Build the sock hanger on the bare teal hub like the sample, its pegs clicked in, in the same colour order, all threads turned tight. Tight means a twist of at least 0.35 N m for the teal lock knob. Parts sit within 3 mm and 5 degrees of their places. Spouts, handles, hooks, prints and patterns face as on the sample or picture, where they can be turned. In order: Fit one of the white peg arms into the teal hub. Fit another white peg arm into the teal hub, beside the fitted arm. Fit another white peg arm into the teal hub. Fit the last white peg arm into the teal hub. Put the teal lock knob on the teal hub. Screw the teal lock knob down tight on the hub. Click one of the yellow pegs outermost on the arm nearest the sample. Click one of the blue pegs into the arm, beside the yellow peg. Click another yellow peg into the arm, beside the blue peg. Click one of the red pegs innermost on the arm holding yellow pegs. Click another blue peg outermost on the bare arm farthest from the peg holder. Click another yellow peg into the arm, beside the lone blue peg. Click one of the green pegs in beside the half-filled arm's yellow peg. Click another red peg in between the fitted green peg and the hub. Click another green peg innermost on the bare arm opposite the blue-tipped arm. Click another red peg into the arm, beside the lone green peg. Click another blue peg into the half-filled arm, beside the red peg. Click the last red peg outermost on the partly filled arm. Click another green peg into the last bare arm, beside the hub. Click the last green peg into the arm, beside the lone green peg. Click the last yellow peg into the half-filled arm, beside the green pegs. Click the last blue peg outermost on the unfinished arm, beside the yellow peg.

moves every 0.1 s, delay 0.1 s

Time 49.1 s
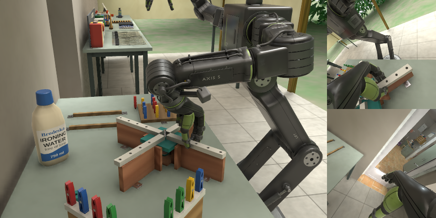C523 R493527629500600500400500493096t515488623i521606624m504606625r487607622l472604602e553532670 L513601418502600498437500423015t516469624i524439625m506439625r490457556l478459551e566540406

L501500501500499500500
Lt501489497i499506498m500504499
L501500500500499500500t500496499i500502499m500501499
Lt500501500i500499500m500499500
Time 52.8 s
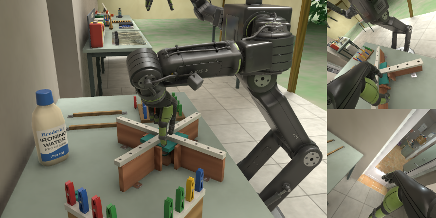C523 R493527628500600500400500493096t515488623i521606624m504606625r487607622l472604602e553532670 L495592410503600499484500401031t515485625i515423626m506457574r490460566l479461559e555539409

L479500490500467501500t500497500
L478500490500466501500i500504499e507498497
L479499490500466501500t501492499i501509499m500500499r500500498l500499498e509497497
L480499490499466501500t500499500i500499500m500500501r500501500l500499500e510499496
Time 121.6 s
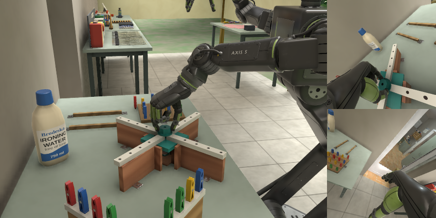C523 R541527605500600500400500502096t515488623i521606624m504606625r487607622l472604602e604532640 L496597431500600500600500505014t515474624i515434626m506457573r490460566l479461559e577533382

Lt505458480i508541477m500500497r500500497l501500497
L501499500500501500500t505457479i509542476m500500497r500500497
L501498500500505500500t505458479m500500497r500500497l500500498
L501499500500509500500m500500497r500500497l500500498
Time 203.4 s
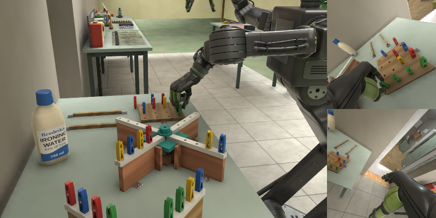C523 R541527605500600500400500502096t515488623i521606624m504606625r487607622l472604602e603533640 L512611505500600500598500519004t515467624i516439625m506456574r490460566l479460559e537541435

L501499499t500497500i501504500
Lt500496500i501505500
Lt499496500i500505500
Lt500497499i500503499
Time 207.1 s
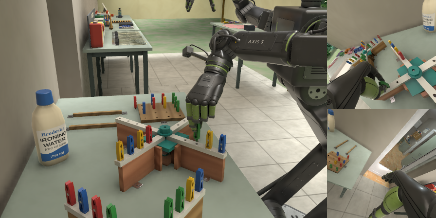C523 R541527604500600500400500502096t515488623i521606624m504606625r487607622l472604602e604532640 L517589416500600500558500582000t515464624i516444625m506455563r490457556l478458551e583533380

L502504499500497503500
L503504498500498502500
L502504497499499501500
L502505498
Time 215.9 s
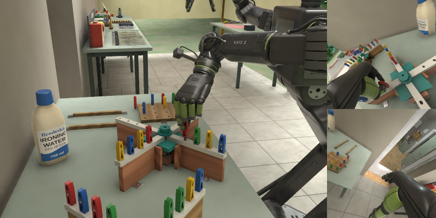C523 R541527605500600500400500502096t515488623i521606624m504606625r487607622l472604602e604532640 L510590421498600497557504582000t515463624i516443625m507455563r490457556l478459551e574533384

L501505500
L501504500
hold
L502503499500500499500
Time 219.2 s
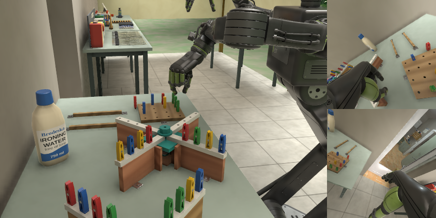C523 R541527605500600500400500502096t515488623i521606624m504606625r487607622l472604602e604532640 L510589492499600499594501535010t515470624i515435625m506456573r490460566l478461559e540529428

L501516555501512499500e488510543
L501518546501508500500e491513539
L501523528501505500500e495515526
L500523512
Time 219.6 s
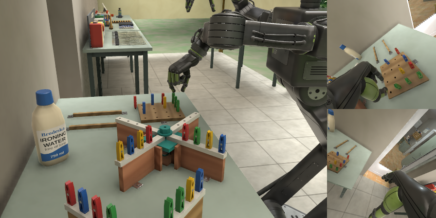C523 R541527605500600500400500502096t515488623i521606624m504606625r487607622l472604602e604532640 L510597515500600499598500519010t515470624i515435625m506456574r490460566l478461559e536534445

L501515502
hold
L501499498
hold
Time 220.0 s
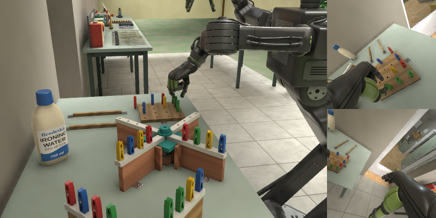C523 R541527604500600500400500502096t515488623i521606624m504606625r487607622l472604602e603533639 L510602516500600500598500519010t515470624i515435625m506456574r490460566l478461559e536536446

hold
hold
hold
L500499498
hold
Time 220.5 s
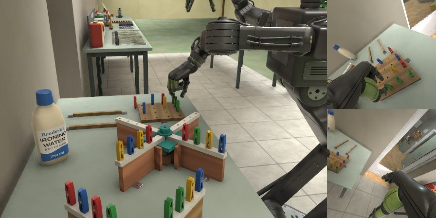C523 R541527605500600500400500502096t515488623i521606624m504606625r487607622l472604602e603533639 L510603516500600500598500519010t515470624i515435625m506456574r490460566l478461559e536536446

hold
hold
L501509499
L501519499500499500500
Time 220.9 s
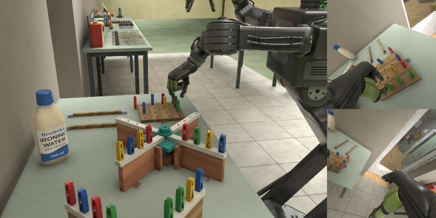C523 R541527605500600500400500502096t515488623i521606624m504606625r487607622l472604602e603533639 L510604516500600500598500519010t515470624i515435625m506456574r490460566l478461559e536538446

L502519499t500496499i500504499m500500499r500500499
L502514499t500496500i500504500m499500500r500499500
L501507499m500500501
Lt500498501i500503501m500500501r500500501
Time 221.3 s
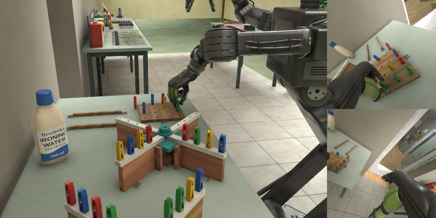C523 R541527605500600500400500502096t515488623i521606624m504606625r487607622l472604602e603533639 L510611516500600500598500520004t515467624i516439625m506456574r490459566l478461559e536542447

Lt500497500i500504500
Lt500496500i501505500
Lt500496500i501506500
Lt500497499i500504499m500500499r500500499
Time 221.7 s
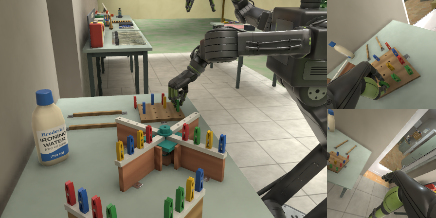C523 R541527605500600500400500502096t515488623i521606624m504606625r487607622l472604602e603533639 L510611516500600500598500520001t515465625i516442626m506456575r490460566l478461559e536542447

Lt501490496i502511495m500500497r500500497l501500498
Lt502483493i503516492
Lt502482493i503516493m500500497r500500497l501500497
L501497499m500500497r500500497
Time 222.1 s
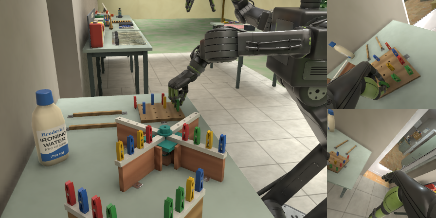C523 R541527605500600500400500502096t515488623i521606624m504606625r487607622l472604602e603533639 L510611516500600500598500520000t515464624i516444625m506456572r490460563l479461557e536542447

L501486499m500500497r500500497l500500498
L499476494500499501500m500500497r500500497l500500498e500485495
Re502499501 L490474470500493501500m500500497r500500497l500500498e504482476
L481477445500487500500e507485460
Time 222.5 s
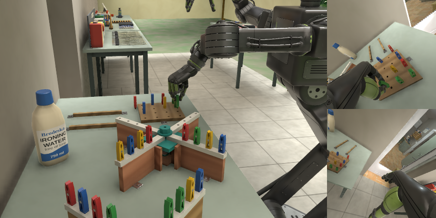C523 R541527605500600500400500502096t515488623i521606624m504606625r487607622l472604602e604532640 L508603511499600500597501524000t515464624i516444625m506456568r490460560l479460554e536536442

L477481432500482499500m500500497r500499497l500499498e511488453
L476481433500479500500e512489460
L477484434500478500500m500500497l500499498e513493465
L478484437500478500500m500499498r499499499e513494470
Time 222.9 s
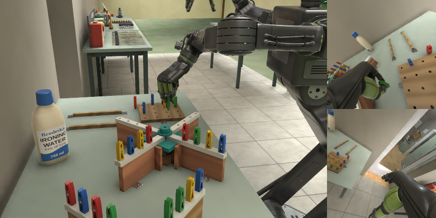C523 R541527604500600500400500502096t515488623i521606624m504606625r487607622l472604602e604532640 L497595482500600500586500552000t515464624i516444625m506456565r491459557l479459552e541532423

L478484436500478500500e514493472
L478483436499479500500
L479485438499481500500m500500499r500498499l500499499
L481488445500484500500
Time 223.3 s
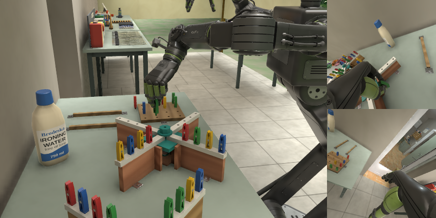C523 R541527605500600500400500502096t515488623i521606624m504606625r487607622l472604602e604533640 L487588455500600500565500576000t515464624i516444625m506455563r490458556l478459551e547530411

L486496459500491500500
L491502472
L496503486e503499496
hold
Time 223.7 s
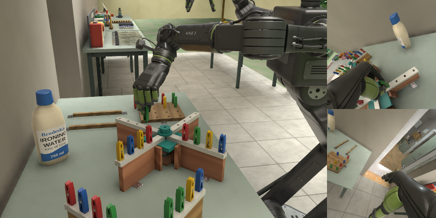C523 R541527605500600500400500502096t515488623i521606624m504606625r487607622l472604602e604533640 L482589442501600500559499581000t515464624i516444625m507455563r490457556l478458551e550530407

L501499500
hold
hold
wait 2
L502499500
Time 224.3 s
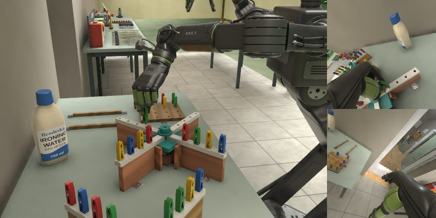C523 R541527605500600500400500502096t515488623i521606624m504606625r487607622l472604602e604533640 L482589442500600500559500581000t515464624i516444625m507455563r490457556l478458551e550530407

hold
hold
hold
L502502498499496502500
L502504498497493503500
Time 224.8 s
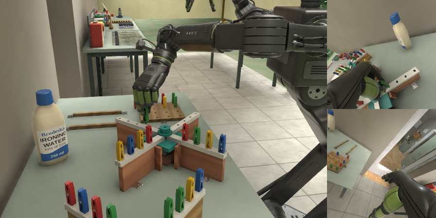C523 R541527605500600500400500502096t515488623i521606624m504606625r487607622l472604602e604533640 L482589442500600500558500581000t515464624i516444625m507455563r490457556l478458551e550530407

L502505498498495501500t503483494
L502504497
L502505498
L501505499
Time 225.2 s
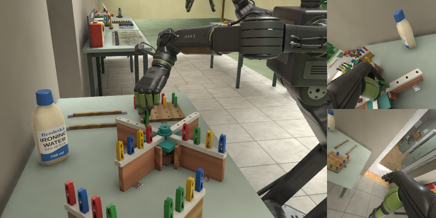C523 R541527605500600500400500502096t515488623i521606624m504606625r487607622l472604602e604533640 L482591441498600497553503585000t516464624i516444625m507455563r490457556l478458551e549531408

L501504499500500500500
hold
hold
L502506499500502500500
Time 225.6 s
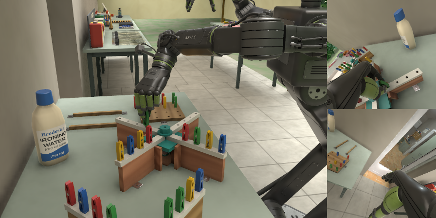C523 R541527605500600500400500502096t515488623i521606624m504606625r487607622l472604602e604533640 L482591442498600497553503585000t516464624i516444625m507455563r490457556l478458551e549532408

L503509499500503500500
L503511499
L503513498
L503514498
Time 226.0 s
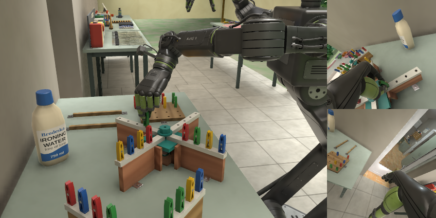C523 R541527605500600500400500502096t515488623i521606624m504606625r487607622l472604602e604533640 L483593442497600497555504583000t516463624i516443625m507455563r490457556l478458551e549533408

L503514498
L503514499t501484494i503517493
hold
hold
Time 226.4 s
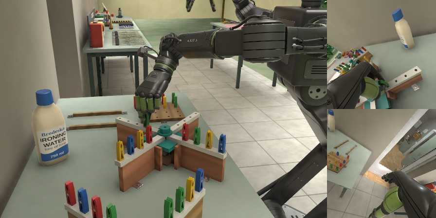C523 R541527605500600500400500502096t515488623i521606624m504606625r487607622l472604602e604533640 L483593442496600497555504583000t516462623i517443625m506455563r490457556l478458551e549533408

L501506498t501489496i501514495
L500499498t500496499i500505499
L500497498t500501500i500499500
L501493499t500502500i500497500
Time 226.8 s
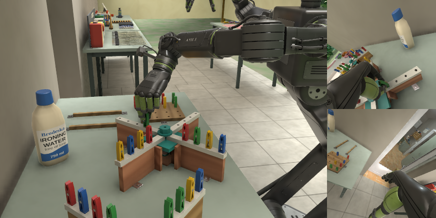C523 R540527605500600500400500502096t515488623i521606624m504606625r487607622l472604602e603533640 L482593442498600497555503583001t515464624i516442625m507455563r490457556l478458551e549533408

L501478500t500503500i500496500e501487501
L501463504500501500500
L498462522500505500500
L493472542500510500500t500502500i499498500m500500502r500501502l500501501
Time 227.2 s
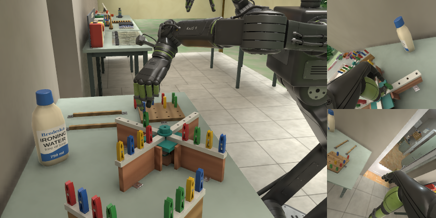C523 R541527604500600500400500502096t515488623i521606624m504606625r487607622l472604602e604533640 L482581446498600498558503581005t515467624i516438625m507455563r490457556l478458551e549527410

L489488555500514499500t500503501i499498500m500501507r500502506l501502505
L488502561501516499500i499498500m500501505r500501504l500502504e481498538
L490511560501516500500t500502501m500502505r500503504l501501506
L490513560501516500500t500501500m500502504r500502504
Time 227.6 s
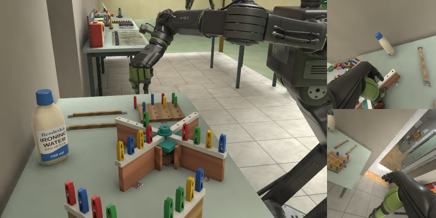C523 R540527605500600500400500502096t515488623i521606624m504606625r487607622l472604602e604532640 L477580472499600498575502566009t515470624i515436625m507457568r490459561l478461556e541526426

L490515559501516500500t500501500m500501504l501500504
L490514558501516500500l500500502e489510542
L490514559501516500500m500499502r500500502e492509544
L489514559500516500500r500499501e495511547
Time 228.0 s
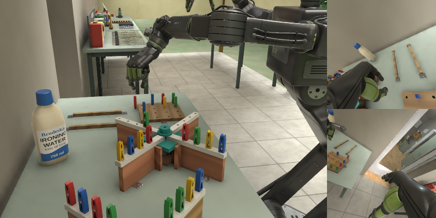C523 R541527605500600500400500502096t515488623i521606624m504606625r487607622l472604602e604532640 L473586495500600499587501549009t515471624i515436625m507458572r490461564l479461559e537529440

L489515559500516500500r500499501e498514550
L490515558501516500500m499499501r500499501e500521552
Re499501500 L491517551501512501500e505529549
L493522541501508501500m500499501e508530546
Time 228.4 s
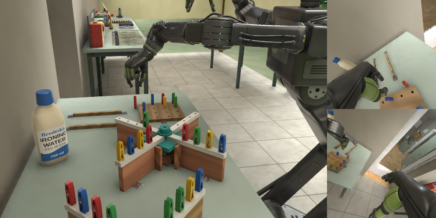C523 R541527605500600500400500502096t515488623i521606624m504606625r487607622l472604602e604533640 L468594524500600500597500525010t515471624i515436625m506457574r490460566l478461559e537539467

L496525523
L498524508500501501500
L500514500
L501504498
